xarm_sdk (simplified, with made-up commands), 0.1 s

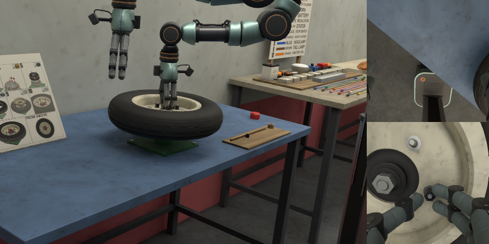R 521 -217 148, -1 0 -100, -33 94 0, 10, tips 0 -14 145, 12 13 147, -12 13 146. L 638 91 314, 0 0 -100, 0 -100 0, 126, tips 0 75 145, 12 -74 147, -12 -74 147. Base. Camera 506 1303 528, -3 -96 -27, -100 1 9
right.set_servo_cartesian([521.0, -217.2, 147.7, 179.8, -0.3, -160.9])
right.set_gripper_position(67)
right.move_thumb(0.0, -13.9, 145.2)
right.move_index(11.5, 13.2, 146.5)
right.move_middle(-11.5, 12.9, 146.3)
left.set_servo_cartesian([637.6, 90.5, 314.3, -179.9, 0.1, 0.1])
left.set_gripper_position(850)
left.move_thumb(0.0, 75.1, 145.4)
left.move_index(11.5, -74.1, 146.5)
left.move_middle(-11.5, -74.1, 146.5)
base.move(0.0, 0.0, 0.0)

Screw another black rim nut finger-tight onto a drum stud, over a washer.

right.set_servo_cartesian([522.2, -216.7, 147.6, 179.8, -0.3, -131.5])
right.set_gripper_position(69)
right.move_thumb(0.0, -13.7, 145.3)
right.move_index(11.5, 12.5, 146.8)
right.move_middle(-11.5, 13.0, 146.3)
base.move(0.0, 0.1, 0.0)
